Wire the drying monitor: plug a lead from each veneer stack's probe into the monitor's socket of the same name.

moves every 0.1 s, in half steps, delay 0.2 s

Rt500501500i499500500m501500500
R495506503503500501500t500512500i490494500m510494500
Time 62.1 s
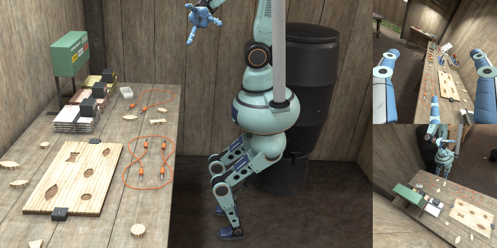C528 R512567589493507400401507508142t500418647i571541647m429541647e590517643

R487518510505502501500
R474536520509504504500t500510499i491495499m509495499
R460554530513506506500t500507499i491495499m509495499
R449564539517508506500t500506500i490495500m510495500
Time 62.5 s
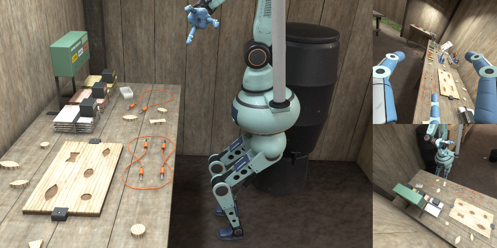C528 R509571591491511401401505509123t500430647i560535647m440535647e586516643

R446570546520508507500t500506500i490494500m510494500
R445574548521508508500t500506500i489494500m511494500
R443574549521506508500t500507500i490494500m510494500
R443572549518506508500t500508500i490494500m510494500
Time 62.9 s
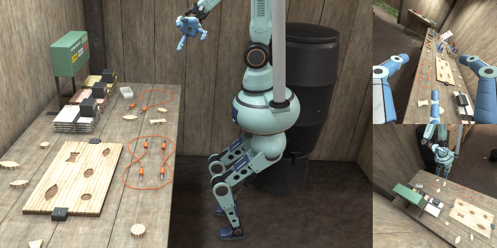C528 R498586600485523404401498515100t500438646i549528647m451528647e572517644

R443572549518508508500t500508500i490494500m510494500
R445572548519508509500t500509500i490494500m510494500
R447572547520506511500t500509500i490494500m510494500
R446574546521506508500t500511500i490494500m510494500
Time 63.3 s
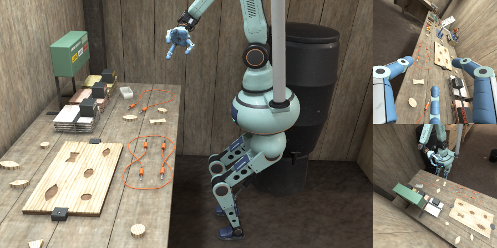C528 R485603611479535409402489519075t500448646i537521647m463521647e556520649

R444576547521508508500t500512500i490494500m511494500
R445576544519508509500t500512500i490494500m510494500
R446578543519508509500t500512500i495497500m505497500
R447576540519508509500t500512500i496498500m504498500
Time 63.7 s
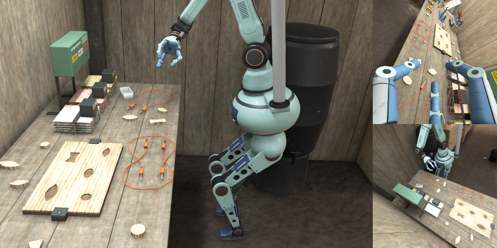C528 R472620622472546416404479521048t500462647i525515647m475514647e543526654

R448580537521510508500t500501500i498499499m502499499
R449584532521508508500t500506498i489493496m511494496
R451586527520506507500t500505500i499499500m501499500
R455584522520506507500t500510497i491495496m509495496
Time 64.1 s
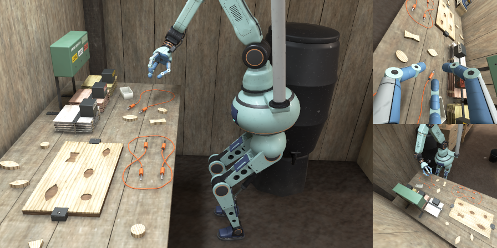C528 R462635629465554423407470522037t500470647i521512646m479512646e533531657

R459582517521506504500t500516494i483490491m517490491
R468566512516504504500t500500501i504502502m496502502
R478546506511502503500t500495503
R490528503507502500500i513508506
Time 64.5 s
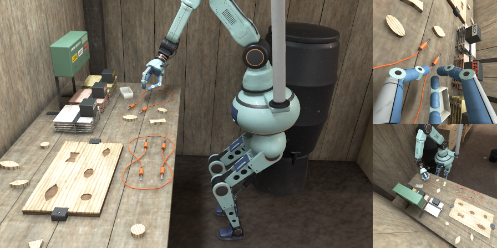C528 R451655634460563434409463520007t500484643i508504641m492505641e520542660

R497510502
hold
R500500500
Rt500501500i499499500m502499500
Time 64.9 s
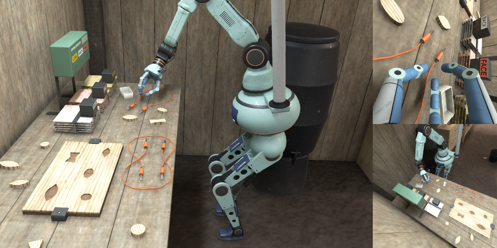C528 R450658635459565436410462520031t500476646i521512647m480512647e518544660

R497502495t500505500i495497500m505497500
R492504491
R483508480500498500500t500505500
R475512468t500504499i494497498m506497498
R469516463500498500500t500510496i487492493m513492493
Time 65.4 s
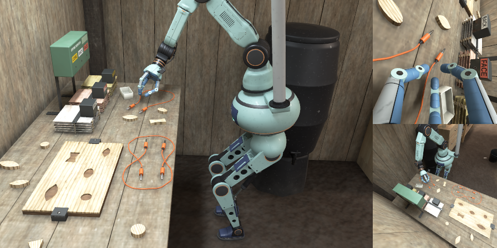C528 R448659633459565436410462520023t500480646i517510647m484509647e516545659

R468518461500496500500t500500501i500501500m499500500
R473520465i504502502
R479522468t500495502
R484520477501500502500
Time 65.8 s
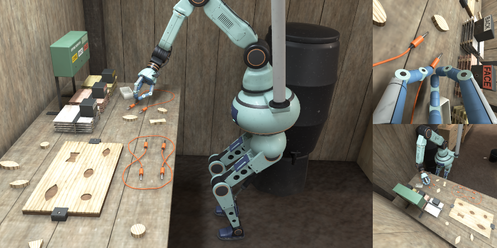C528 R442663625461565435409462517010t500485645i510506644m490506644e511550655

R492520486
R494514494
R498508497
hold
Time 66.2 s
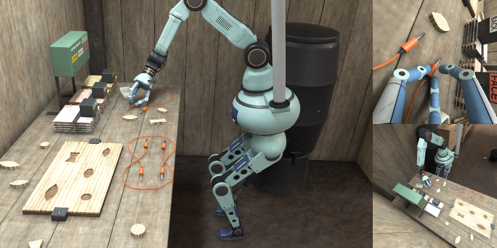C528 R439667621461565435409462517019t500482646i515509647m484509646e509553654

R502504499
hold
Rt500498501
Rt500499501m500499500
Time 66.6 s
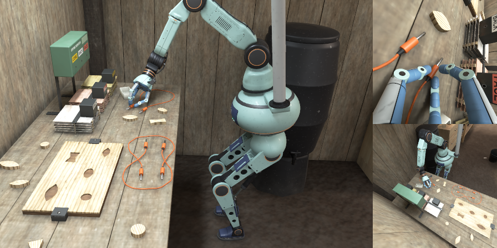C528 R439668620460565435409462517018t500484646i515509647m485509646e508553654

Rt500508501m506496500
hold
Rt500506501m505497500
Rt500502500m504495499
Rt500501500m504494498
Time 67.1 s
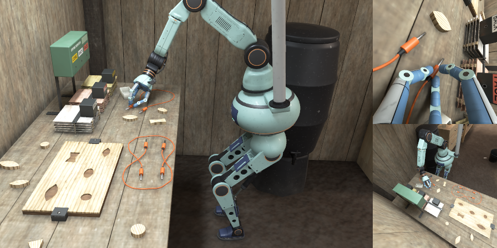C528 R439668620460565435409462517014t500488648i515509647m487510648e508553654

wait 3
Rt500501500
hold
hold
R498488501501504497500
R499472503502508492500
R505452509504516486500
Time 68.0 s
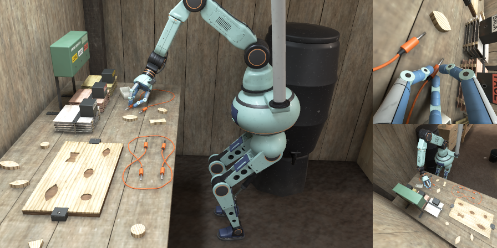C528 R439667621460565436409462518015t500487649i515509647m487509649e509552654

R510438517505522485500t500503499
R514434529509526483500m504496498
R517442537510528482500
R517448541513528483500
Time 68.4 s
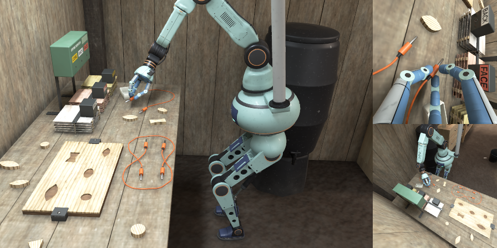C528 R441655625459572445409471530015t500487649i515509647m487509648e519541652

R517452545517528485500
R515460545519528489500
R511462547522530494500
R509466543522530499500
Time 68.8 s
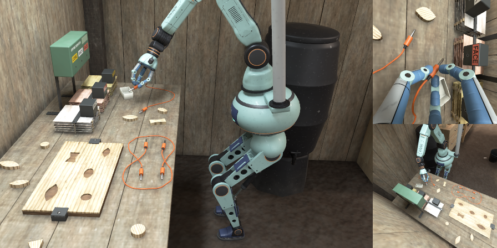C528 R444645635457582463415476547015t500487649i515509647m487509648e531532650

R505470541521530504500
R501474537519530509500
R498480536516530512500
R497488534511532515500
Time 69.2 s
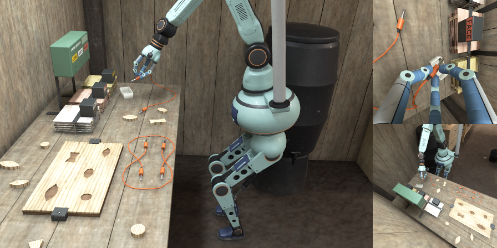C528 R445638644449585486428466560015t500487649i515509647m487509648e541526648

R495494531506532518500
R494498529504532519500
R491500533504532519500
R491508536501530518500
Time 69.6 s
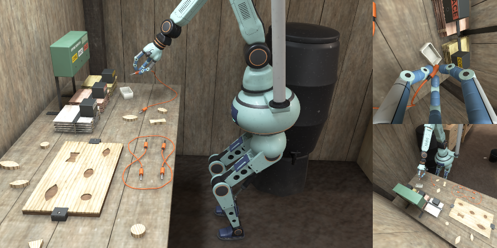C528 R444636652438578504448455573015t500487649i515509647m487509648e543525646

R486516536499526519500
R480524537498520520500
R474530534495514519500
R472536531490508515500
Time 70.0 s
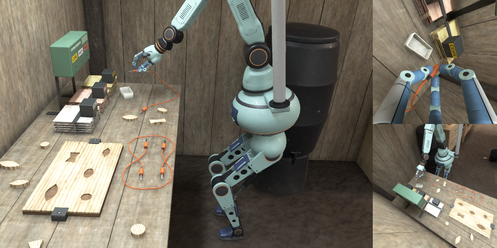C528 R440639660429569517470450581015t500487649i515509647m487509648e538528647

R471540526485502511500
R474540520483498507500
R480538514483496503500
R485530511487498501500
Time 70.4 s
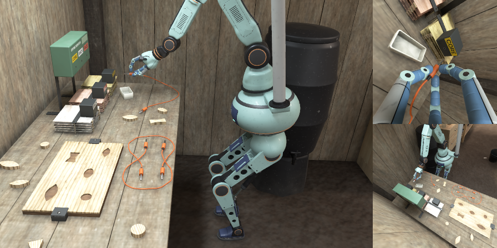C528 R434647666424564512476455586015t500487649i515509647m487509648e528534651

R492518507491498501500
R497510502
hold
hold
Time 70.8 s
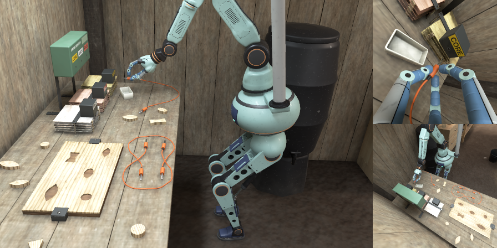C528 R432651667424564506475462589015t500487649i515509647m487509648e524537653

hold
R494500501500498500500
R486498499500496500500
R475498501500494500500
R468500500498494501500
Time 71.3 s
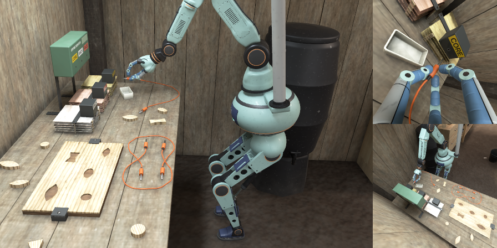C528 R430651667424564505474461588015t500487649i515509647m487509648e523538654

R466500501498494501500
R470500501500494500500
R475500501
R478500499
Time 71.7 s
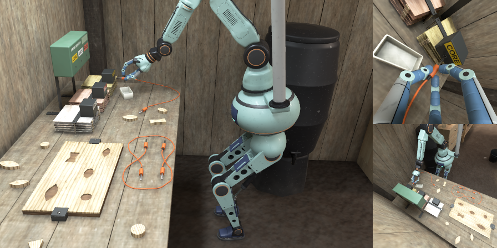C528 R423651667423564502470462587015t500487649i515509647m487509648e520540655

R486500499
R491500501
R496502500
R497504499
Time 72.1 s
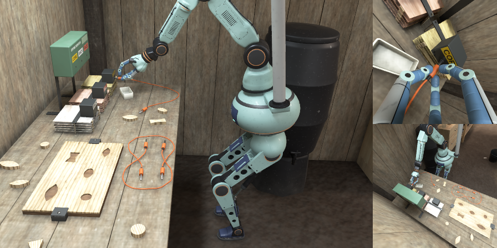C528 R420651667423564501469462587015t500487649i515509647m487509648e519542655

R500504500
R500502500
hold
hold
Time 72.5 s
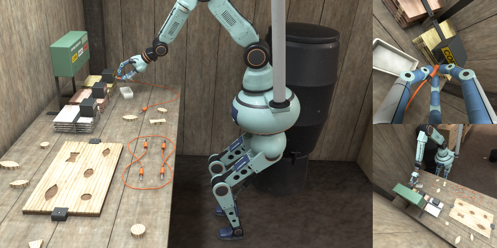C528 R420652667423564501469462587015t500487649i515509647m487509648e518542655

R498502501t500506497i495498500m503497498
R497506502
R497508502i495497500
R498506501t500504498i495497499
R498506501i495497500
